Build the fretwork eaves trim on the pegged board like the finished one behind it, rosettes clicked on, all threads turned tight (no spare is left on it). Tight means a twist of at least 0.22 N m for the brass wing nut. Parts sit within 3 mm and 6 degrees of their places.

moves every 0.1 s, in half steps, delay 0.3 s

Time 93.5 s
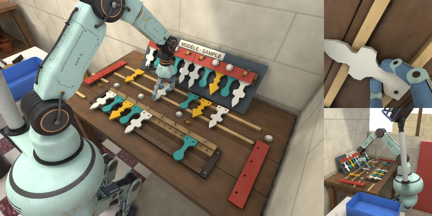C546 R498664443496600494559507580070t500405640i516505649m484505649e453546401

R500464500
R500438500
R499422494
R494436474
R488460448
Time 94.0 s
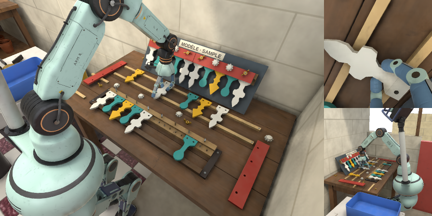C546 R498660443496600494559507580070t500405640i516505649m484506650e452545399

R479482422
R475494404502500501500
R475498397
R473500396499502502500
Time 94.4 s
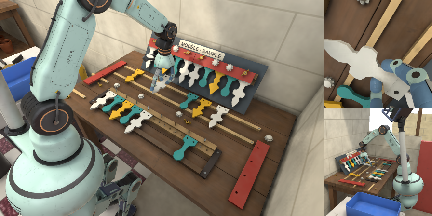C546 R497647437496600494559507580070t500405640i516505649m484506650e446536392

R473500396
R474500398
R474500398
R475500399
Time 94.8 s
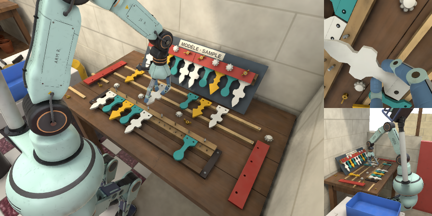C546 R491647415496600495559506580070t500405640i516505649m484506650e439528381

R476502402499500502500
R478508416
R486532444
R494554471
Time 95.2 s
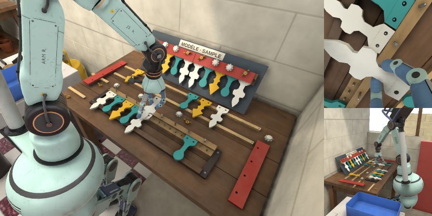C546 R485647392496600495560506580070t500405640i516505649m484506650e432522372

R500556490
R501542498
R500522500
hold
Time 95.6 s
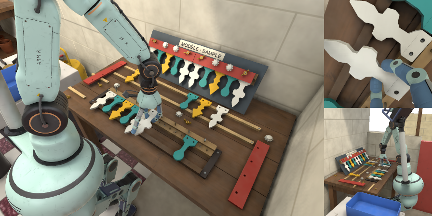C546 R481654379495600495560507580070t500405640i516505649m484506650e434522370

hold
hold
R500504503496504499500
R501510506494506498500
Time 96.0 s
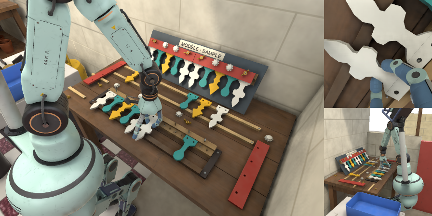C546 R482659379495600495560507580070t500405640i516505649m484506650e439525372

R501516506
R500516503
R500510500
hold
